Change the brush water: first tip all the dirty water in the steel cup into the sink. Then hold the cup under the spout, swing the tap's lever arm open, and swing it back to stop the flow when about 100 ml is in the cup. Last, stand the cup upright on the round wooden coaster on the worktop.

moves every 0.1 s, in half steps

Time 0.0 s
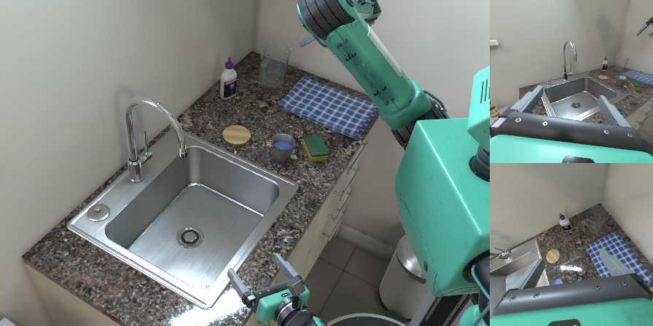C545 R568708597451575544573509567110e553629498 L518734407451514586586520546110e608795358

R504498498 L504498498
R501506493500496500500
R498520486500492500500
R496542474502484499500
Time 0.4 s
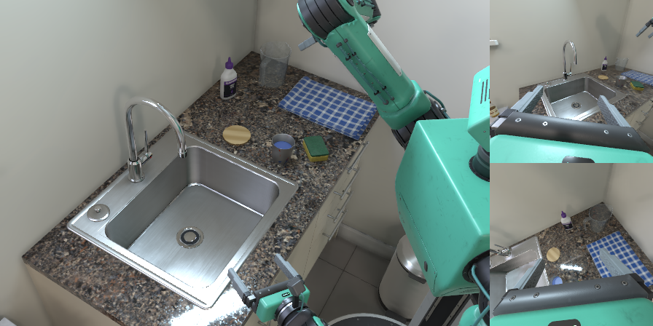C545 R567710596450575542571509569110e553629499 L518734407451514586586520546110e608795358

R492566460504472498500
R489582451504466498500
R489590446501464497500 L502498499
R488592444501464497500
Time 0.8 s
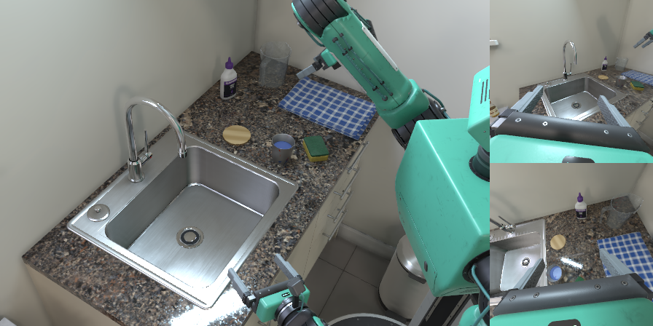C545 R564730584441575529550506586110e551632507 L518734407451514586586520546110e608795358

R488590444504464498500
R487592443504462498500
R489592442501462497500
R490592444501462497500
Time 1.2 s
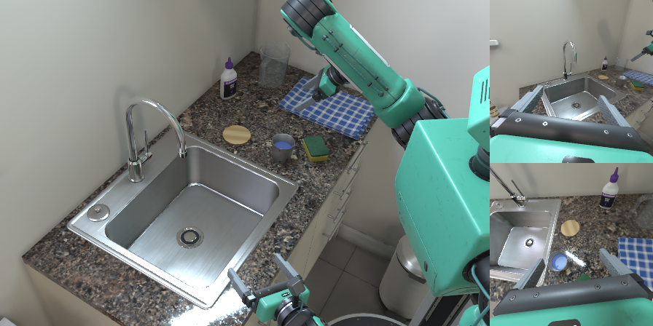C545 R561750572436576514525503597110e547641519 L518734407451514586586520546110e608795358

R490592444503462497500
R491588445503462497500
R493584447504464498500
R495568457502472499500
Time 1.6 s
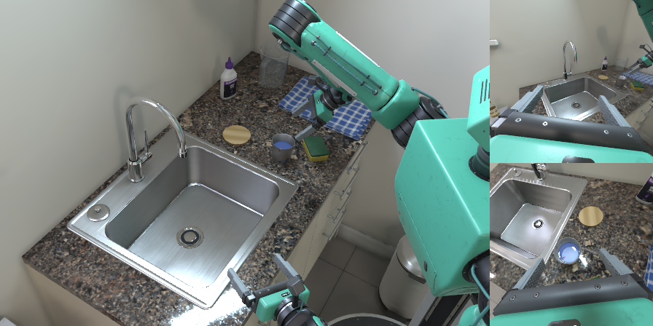C545 R558770561436577498498500600110e542656529 L518734407451514586586520546110e608795358

R498546468499482498500
R500522483499490498500
R503508490
R503500497
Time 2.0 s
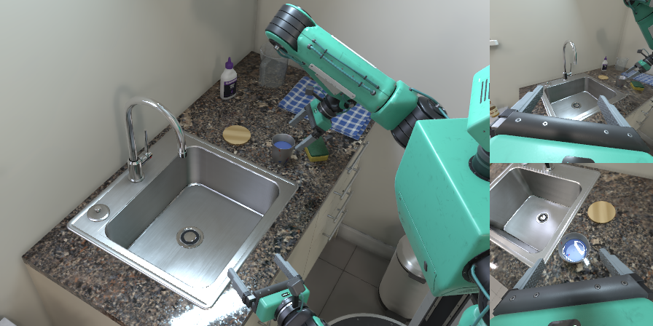C545 R558775558437577494491500600110e540661532 L518734407451514586586520546110e608795358

hold
hold
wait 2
R505496496
R505494496
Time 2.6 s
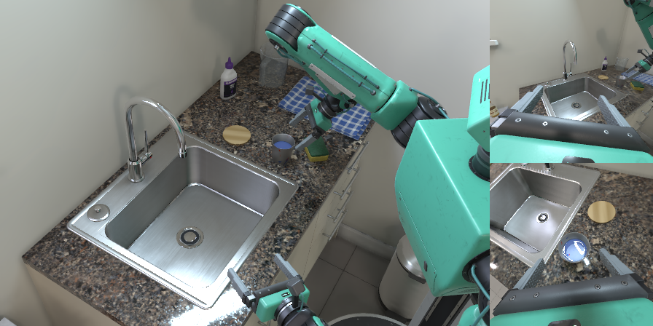C545 R558775558437577494491501600110e540661531 L518734407451514586586520546110e608795358

hold
hold
R500500500
R494508502
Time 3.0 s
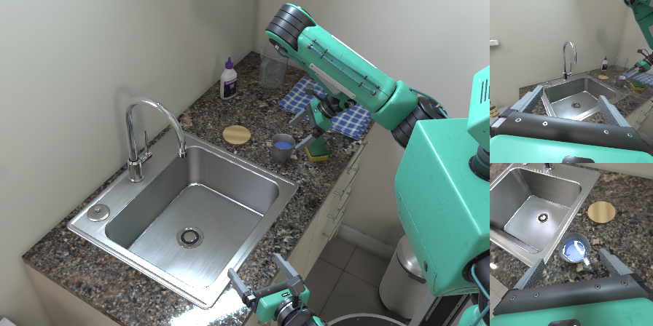C545 R558775558437577494491501600110e540661531 L518734407451514586586520546110e608795358

R486520503
R475530502
R466538501
R469538498
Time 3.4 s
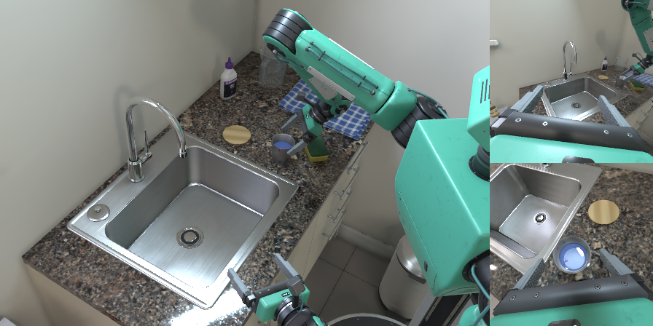C545 R551782559437577494491501600110e539665532 L518734407451514586586520546110e608795358

R472532496
R481524497
R488514498
hold
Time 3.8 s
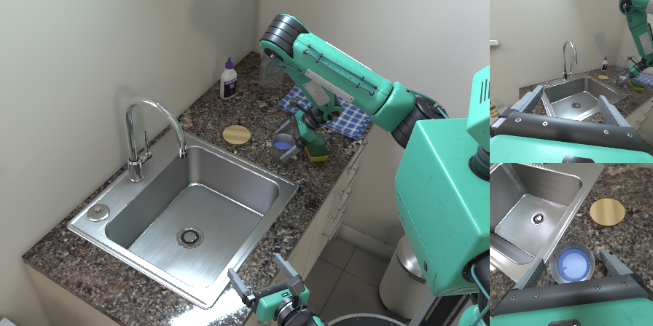C545 R547787559437577494491501600110e538668532 L518734407451514586586520546110e608795358

hold
R503498497501498502460
R501498497501498502460
R502498499500500500460
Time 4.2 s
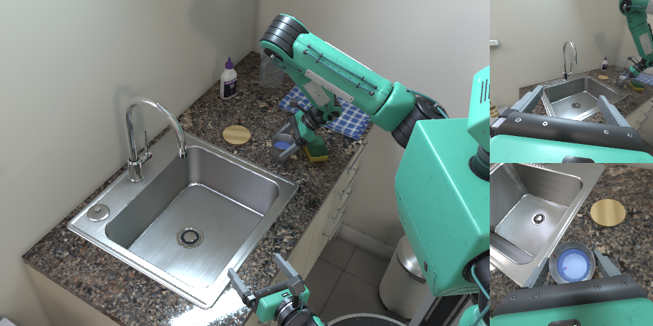C545 R547788558436577494491500600077e538669532 L518734407451514586586520546110e608795358

R502498499500500500460
R504498498502500499490
R504498498500500500490
R504498498500500500490
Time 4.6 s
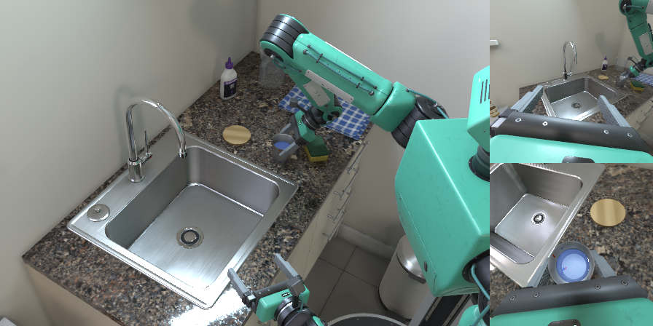C545 R547788558436577494491500600075e538669532 L518734407451514586586520546110e608795358

R502498499
hold
hold
hold
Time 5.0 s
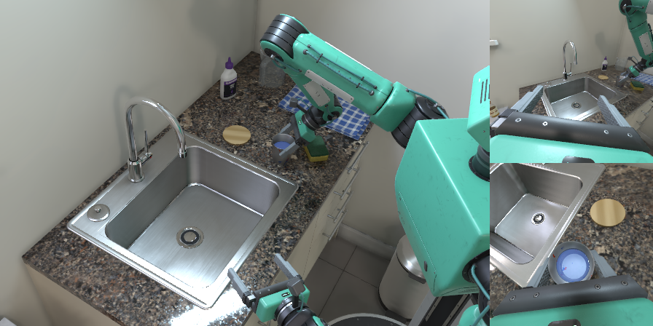C545 R547788559436577494491500600075e538669532 L518734407451514586586520546110e608795358

hold
R502488499
R504476498
R503456497
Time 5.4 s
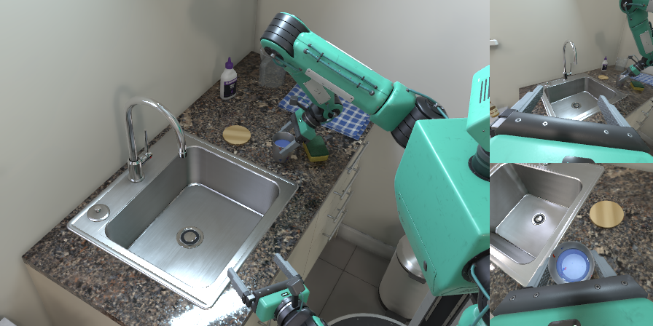C545 R547785559437577494491500600075e538667531 L518734407451514586586520546110e608795358

R500440494
R484432487500492500500
R464438476500482500500
R444464464500472500500
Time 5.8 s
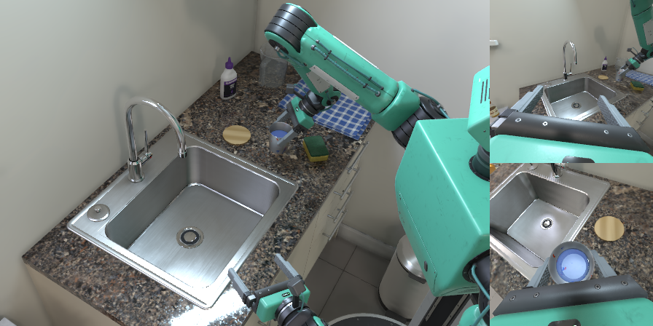C545 R542772555438577488481500598075e539655521 L518734407451514586586520546110e608795358

R430490455501466502500
R425502453501464502500
R429506453500464500500
R431506453500464500500
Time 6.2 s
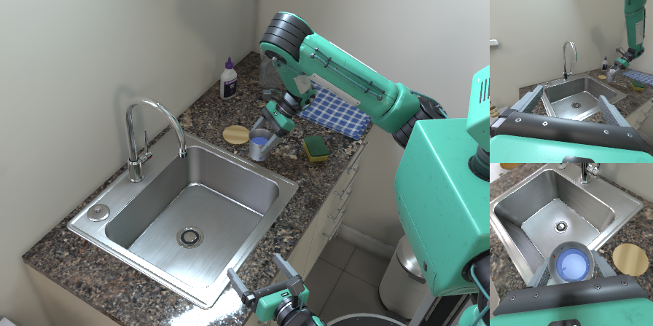C545 R525773545444577471455501589075e536655510 L518734407451514586586520546110e608795358

R428506451501464502500
R428506451501464502500
R432506454500464500500
R430506455500464500500e480536456
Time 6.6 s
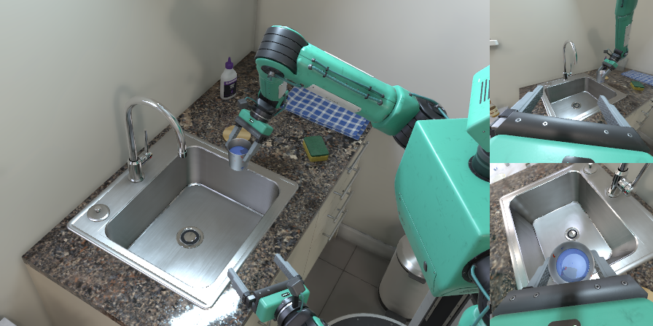C545 R509775535454577457432501574075e533659502 L518734407451514586586520546110e608795358

R430506455501464502500e470562426
R432506454501466502500e471572423
R434506454501466502500e477572434
R440504460501468502500e484558457
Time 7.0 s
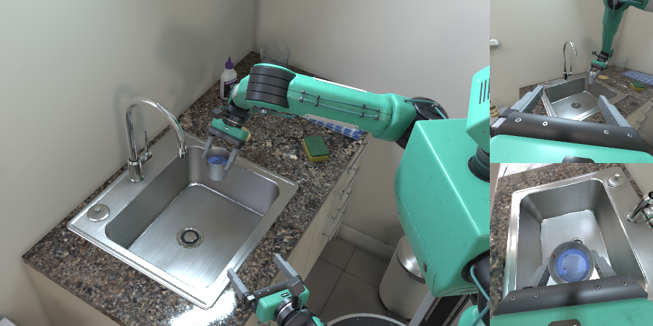C545 R495777526465577447417500556075e527672486 L518734407451514586586520546110e608795358

R450504467500474500500e489550468
R465502478498482501500e492542480
R479500487499490503500e495532483
R493498492501496502500
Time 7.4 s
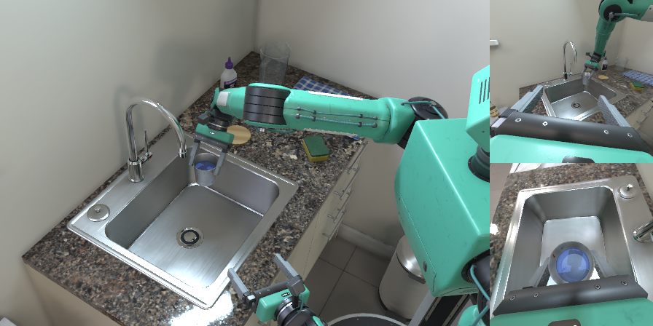C545 R486779521473577442409500542075e525681481 L518734407451514586586520546110e608795358

R501496497
hold
hold
hold
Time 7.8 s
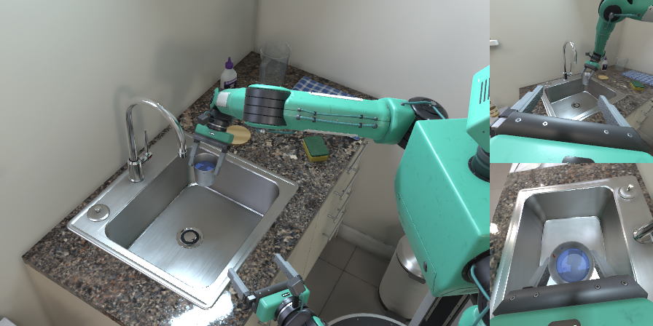C545 R486779521473577442409500542075e525681480 L518734407451514586586520546110e608795358

R502496499
R502496499503498501500
R504496498505496502500
R505498496512492504500
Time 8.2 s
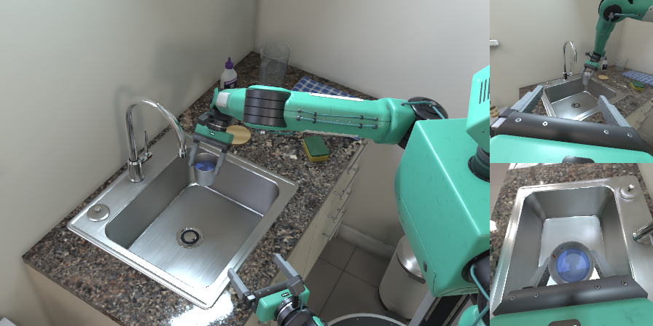C545 R486779521474579444408498540075e525681479 L518734407451514586586520546110e608795358

R505498496520486507500
R507498495528484510500
R507500495529482512500
R506500493529482512500
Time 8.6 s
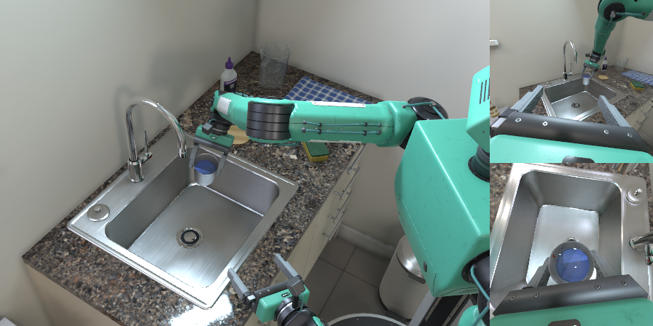C545 R487780520474587457405484526075e527682469 L518734407451514586586520546110e608795358

R507500497529482512500
R506500498529482512500
R506500498529482514500e515506451
R506500498528482517500
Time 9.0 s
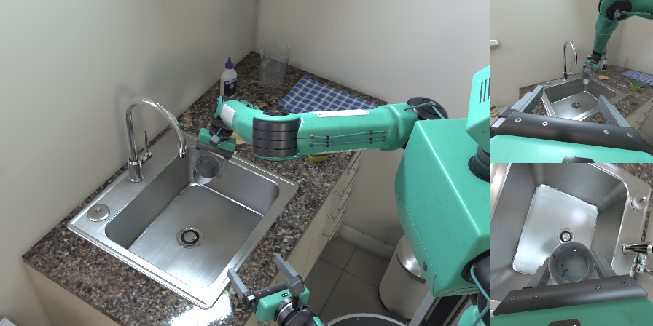C545 R487780519469591473405470508075e530683458 L518734407451514586586520546110e608795358

R507500497526482517500
R508500499526482517500
R506502500526482517500
R506502500525482518500e513510469
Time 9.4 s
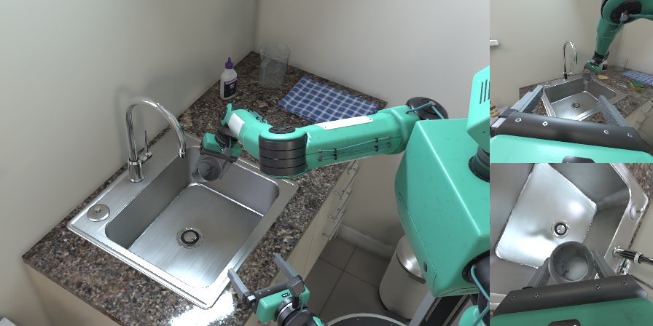C545 R488781519460591486410458488075e533686448 L518734407451514586586520546110e608795358

R506500500524482521500e512496476
R506500500524482521500e508492488
R506502500524482521500e506492493
R505502502522482523500e503494497
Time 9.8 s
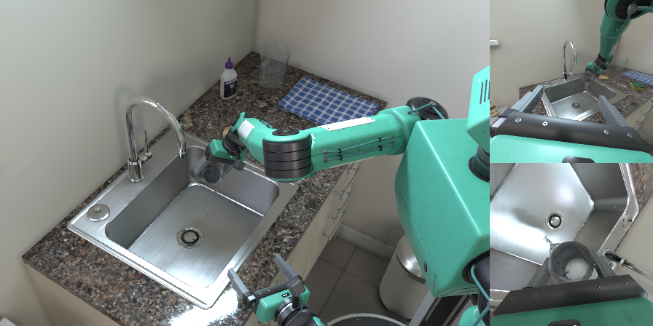C545 R489782519447585496421449468075e535685445 L518734407451514586586520546110e608795358

R505502502521482524500e499494503
R505502502521482524500e496496510
R504502500519482525500e496514502
R504504500519482525500e496530500
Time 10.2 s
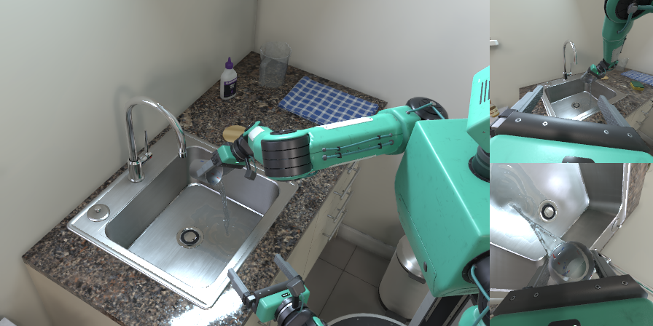C545 R489783519432574499437441449075e535686445 L518734407451514586586520546110e608795358

R504504500519482525500e493530505
R503502503518482527500e490534513
R503502503516482528500
R503502503514482529500
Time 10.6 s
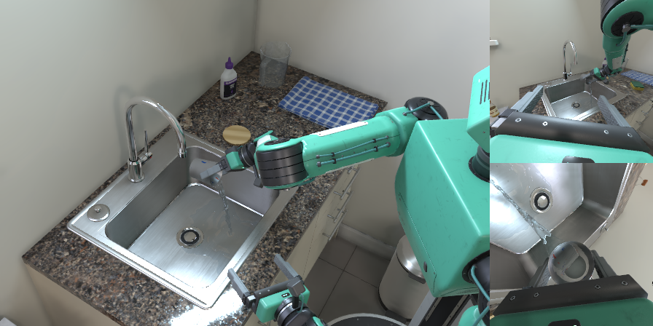C545 R490784520419558498457438434075e533694447 L518734407451514586586520546110e608795358

R503504501513482527500
R501502502514482529500e491554521
R501502502512482530500
R502502504510482530500
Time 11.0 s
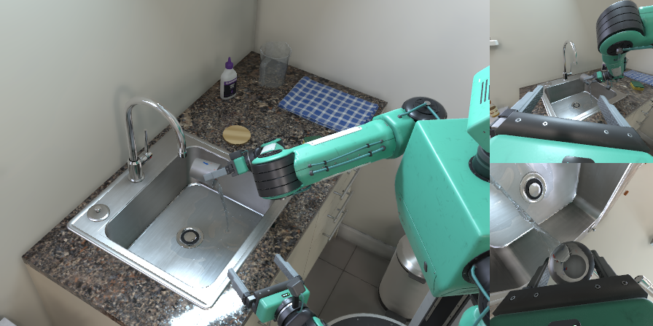C545 R489785520409540491481439424075e532706450 L518734407451514586586520546110e608795358

R502502504508480531500
R501502502508482531500
R499502503508484529500
R501500502505486524500
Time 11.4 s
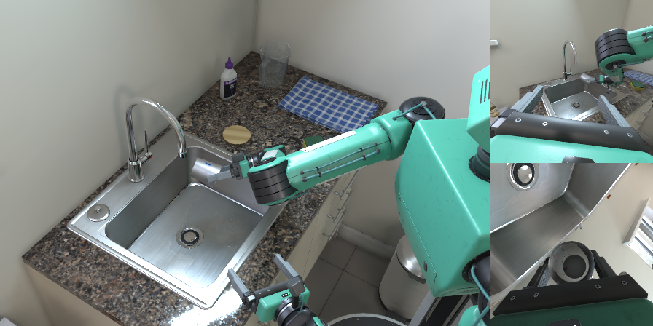C545 R489786521404520480504442419075e531719456 L518734407451514586586520546110e608795358

R503498501504490516500e505538511
R503498501502494510500
hold
R502498499501500502500
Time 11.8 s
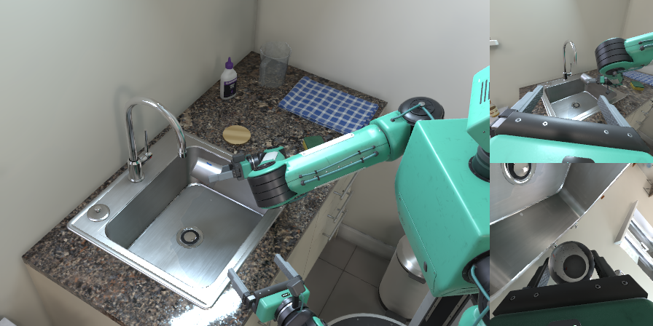C545 R489786521404515477511444418075e531724458 L518734407451514586586520546110e608795358

hold
hold
hold
R503496497497502497500
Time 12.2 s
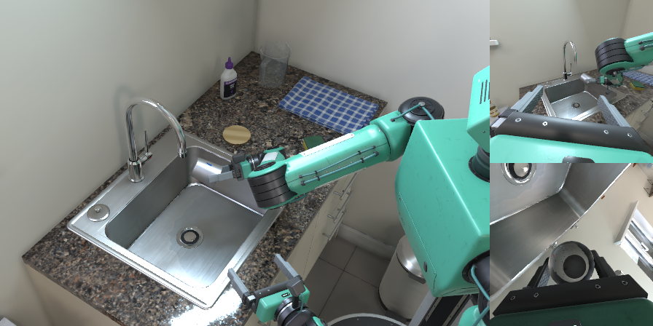C545 R489786521404515477511443418075e531724458 L518734407451514586586520546110e608795358

R507494495494502491500
R510490492489506485500
R511486489483508479500e497456482
R512484487481510473500e497444482
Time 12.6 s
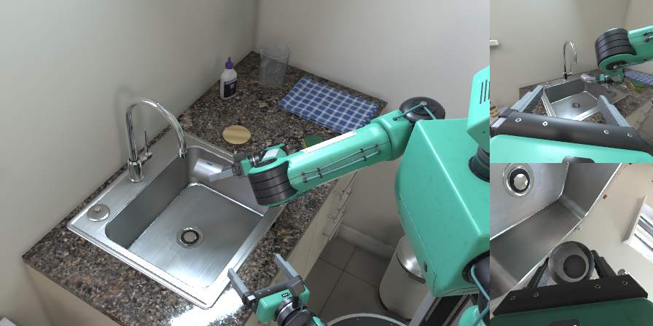C545 R491784519405525480499435424075e531718455 L518734407451514586586520546110e608795358

R512484487480510472500
R511486485481510473500
R513486484479510474500
R513484484478510472500
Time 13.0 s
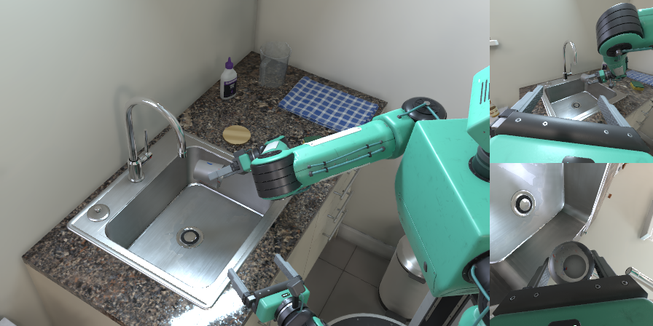C545 R493782516411542482478426437075e532707450 L518734407451514586586520546110e608795358

R514484486480510472500
R514484486481510473500e505446491
R514484486481510473500
R515484485481510473500
